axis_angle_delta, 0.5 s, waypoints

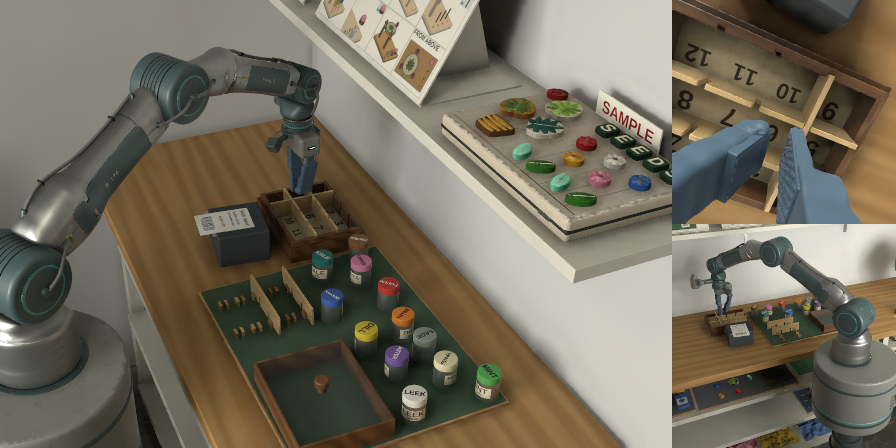R 749 -96 96, 1 1 -100, 55 83 1, 12. Base. Camera -811 -1006 1201, 74 39 -56, 47 -88 1

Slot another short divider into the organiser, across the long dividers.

position: -12.7 -3.9 0.0; rotation: -0.01 0.01 1.00 33.9
base: 0.0 0.0 0.0
